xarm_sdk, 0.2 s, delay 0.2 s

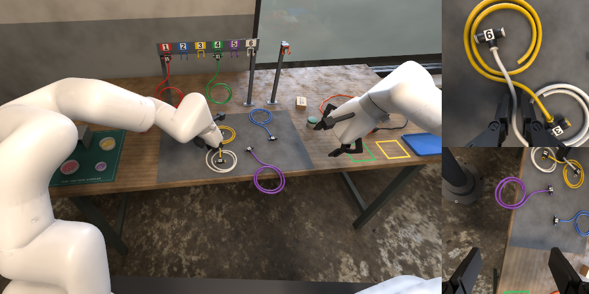R 493 -309 189, 10 43 -90, 92 31 25, 89. L 608 53 32, 26 -16 -95, -53 -85 0, 16. Camera -22 2 704, 68 2 -73, 3 -100 0
right.set_servo_cartesian([493.0, -308.6, 189.1, 164.2, -21.1, 114.6])
right.set_gripper_position(850)
left.set_servo_cartesian([608.2, 52.8, 32.0, -179.9, -17.9, -32.2])
left.set_gripper_position(153)

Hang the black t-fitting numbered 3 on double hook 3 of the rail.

right.set_servo_cartesian([493.1, -308.3, 189.2, 164.2, -21.1, 114.6])
left.set_servo_cartesian([607.4, 53.6, 34.6, -179.9, -19.3, -32.1])
left.set_gripper_position(0)
